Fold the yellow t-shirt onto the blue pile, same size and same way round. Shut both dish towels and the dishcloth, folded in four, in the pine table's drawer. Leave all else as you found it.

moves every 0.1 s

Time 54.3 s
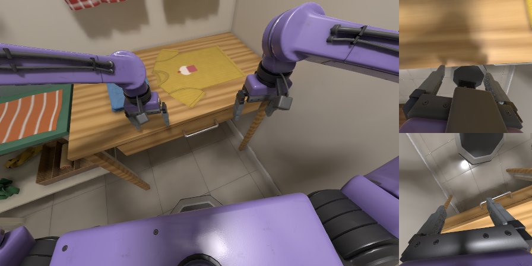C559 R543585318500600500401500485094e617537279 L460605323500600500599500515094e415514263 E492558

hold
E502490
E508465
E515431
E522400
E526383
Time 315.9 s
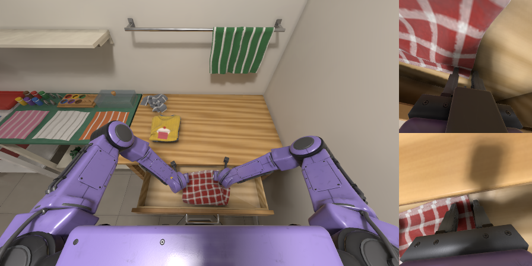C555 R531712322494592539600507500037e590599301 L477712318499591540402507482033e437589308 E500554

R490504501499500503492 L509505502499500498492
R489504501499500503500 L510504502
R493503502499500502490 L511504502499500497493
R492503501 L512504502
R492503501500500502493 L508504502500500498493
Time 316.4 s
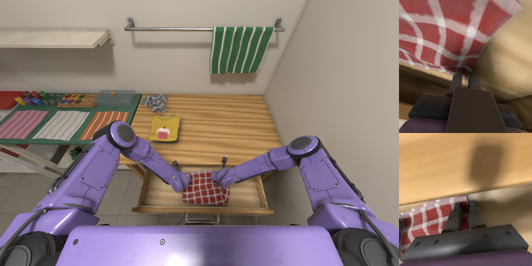C555 R529713322493592539600508500021e588599301 L479712318500592540402508482019e438590308 E500554

R491503501 L507503502
R493502501500500501494 L505503501500500499497e501504499
R494502500 L505503502e501504499
R495502500500500500495 L505503502e500504499
R496502500500500500495 L504503502
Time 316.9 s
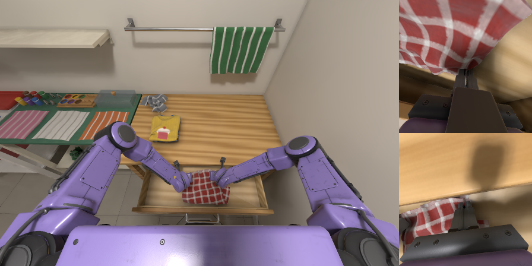C555 R526712322491592539600509500003e587600301 L481712318501592540402509482009e439590307 E500554

R497503501 L504503501
hold
hold
L501503500
hold
hold
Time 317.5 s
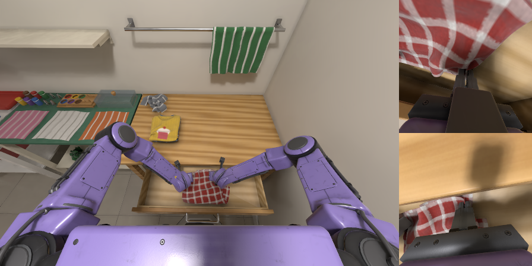C555 R525712322492592539600509500002e586600301 L482712318501592540402509482009e439590307 E500554

R500502501499500501500 L500502500500501498500
R500501501499500502507 L500501500500501496500
R500499502500500504500 L499500500500500494500
R499498502500500505516 L498498500499500492500
R496497502 L498497500499500491495
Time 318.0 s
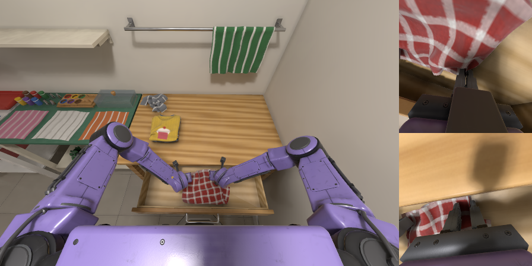C555 R525712322488591539599513500024e588600300 L482712318507591540403516482007e436590307 E500554

R494498501500500503517 L498497500500500490500
R490498501500500503500 L497498499500500490500
R490499500500500502508 L497499499500500491500
R490500500500500500500 L497499500500500492500
R493501500500500498500 L498499500500500494500
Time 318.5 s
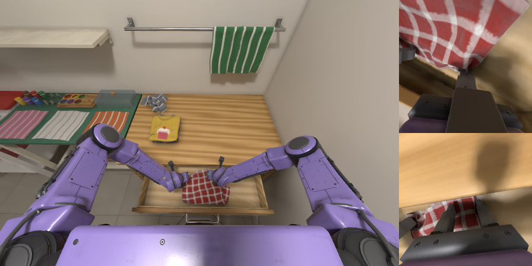C555 R521711322486591539599515500049e587600300 L481711318519590540406528482003e427591305 E500554

R496503500500500495500 L499499500500500496500
R498505500500500493500 L499500500
R499506500500500492500 L499500500
R499506500500500493497
R500505500500500496509
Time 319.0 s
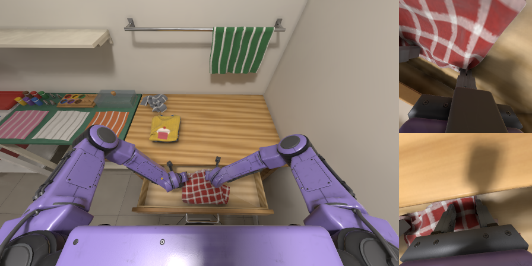C555 R520712322495592539600506500047e581600302 L480711318521589540406530482003e424592305 E500554

hold
hold
hold
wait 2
R499504500500500501497
R498504500
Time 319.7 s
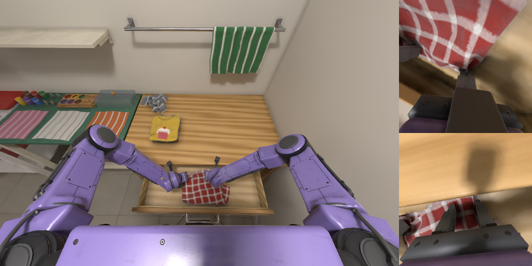C555 R520712322496592539600505500046e580600302 L480711318521589540406530482003e424592305 E500554

R497504500499500501497e500505498
R496504500
R495503500499500501497
R495503500
R495503500500500501497
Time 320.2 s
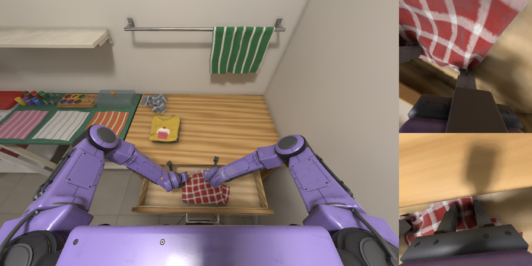C555 R519712322496592539600505500037e579601302 L480711318521589540406530482003e424591305 E500554

R495503500
R495503500500500501497
R495503500
R495503500500500501497
R495503500
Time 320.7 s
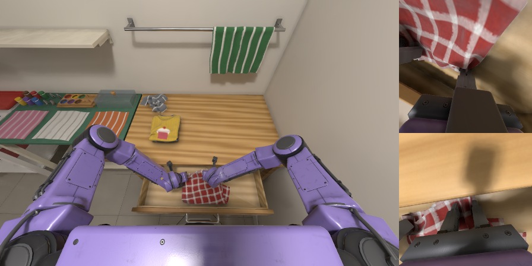C555 R517712322496592539600505500032e578601302 L480711318521589540406530482003e424591305 E500554

R495503500500500501497
R495502500
R495502500500500501497
R495502500
R496502500500500501497
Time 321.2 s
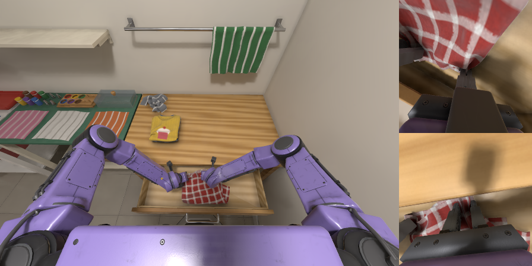C555 R515712322495592539600505500023e577602302 L480711318521589540406530482003e424591305 E500554

hold
R499502500499500501497
hold
R500502500500500500497
hold
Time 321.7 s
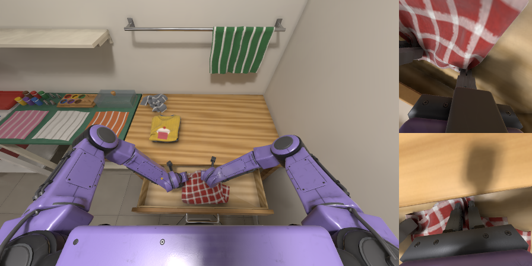C555 R515712322495592539600505500018e576602302 L480711318521589540406530482003e424591305 E500554

R500502500500500500497
hold
R501502500500501500497
hold
R501502500500500500497
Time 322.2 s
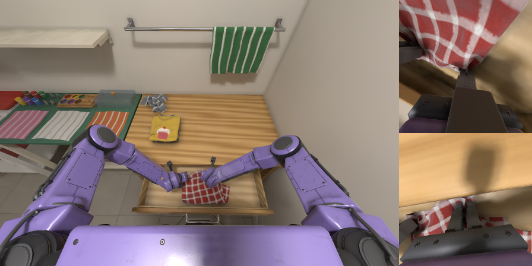C555 R515712322495592539600505500010e576602302 L480711318521589540406530482003e424591305 E500554

hold
R501502500499500500497
hold
R501502500500500500497
R501502500500500500500
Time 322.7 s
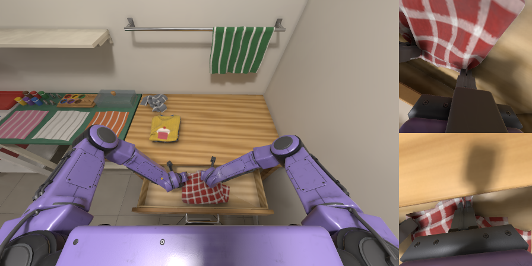C555 R515712322495592539600506500004e576602302 L480711318521589540406530482003e424591305 E500554

hold
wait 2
R500502500500500500506e495497502
Re484487507
R500502500500500500506e471477512
Re462472513
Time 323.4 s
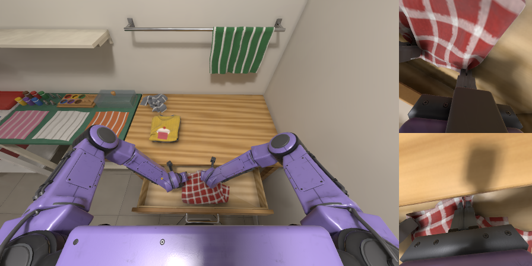C555 R514713322494592540600506500004e572599304 L480711318521589540406530482003e424592305 E500554

R501502500e457470511
Re456473507
hold
Re480490501
hold
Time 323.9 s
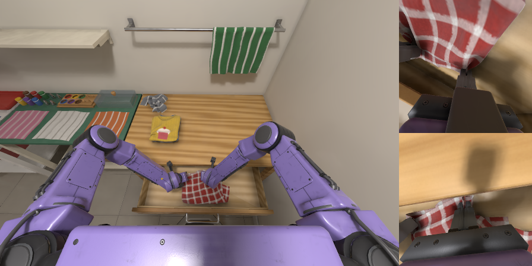C555 R515713322495592540600506500004e559589307 L480711318521589540406530482003e424592305 E500554

hold
hold
R502502500499500500510
R505502500499500501500
R509501500500500502530
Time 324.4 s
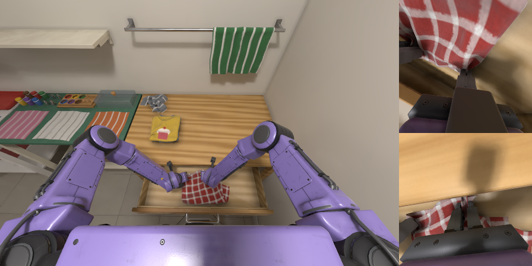C555 R515713322494592539600506500014e558589307 L480712318521589540406530482003e424592305 E500554

R514498500500500505500
R518496500500500506516 L500500501500500500510
R520493500500500506500 L500500501500500500504
R520489499500500505497 L500500500500500500504
R519483496 L498499500
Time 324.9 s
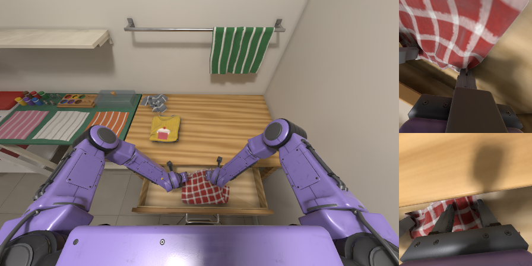C555 R521711322488591539599513500053e567587308 L480712318521589540406530482013e424592304 E500554

R517477491500500500497 L497498499500500500509
R517472486 L496497500
R517469483500500497497 L495496500500500500508
R520469481499500497500 L496495500500501500500
R523470480499500496500 L497492499501502501503
